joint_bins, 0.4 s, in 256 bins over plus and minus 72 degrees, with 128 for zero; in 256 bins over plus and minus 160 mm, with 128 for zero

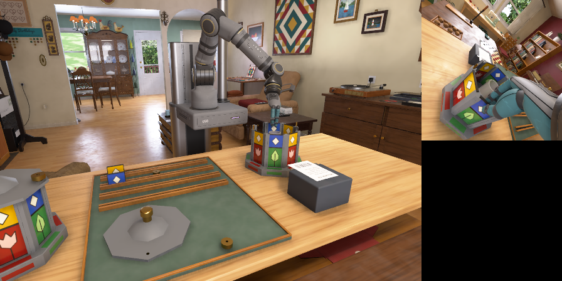R joints 15 31 52 119 -82 60 124, 461 127 140, 4 -2 -100, 80 -60 5, 3, tips 13 31 105, 17 46 106, 4 47 106. Torso joints 581. Base. Camera 1210 -458 381, -87 37 -32, 40 92 -2

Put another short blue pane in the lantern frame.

128 128 128 128 128 128 128 50 128 122 128 128 135 128 128 133 128 128 128 128 128
